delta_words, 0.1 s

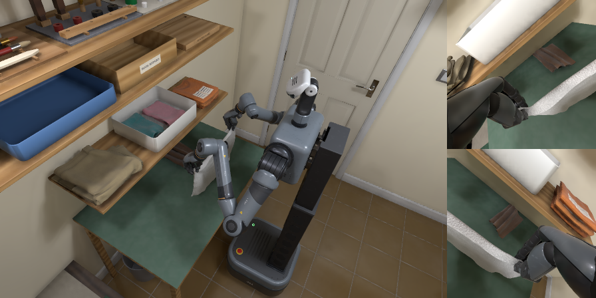R 113 1063 1231, 15 99 -8, -86 17 49, 0, tips 16 34 123, 24 49 124, 6 49 125, -13 48 121. L -67 1064 908, 15 98 -9, 86 -17 -49, 0, tips 16 -40 123, 24 -57 125, 6 -56 125, -13 -49 121. Base. Camera 1365, 5 71 70, 100 -7 0

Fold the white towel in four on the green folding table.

R right 0t504531487i498479490m500489494r500500500 L right 0t505468484i498521490m500512494r500500500 B500500500
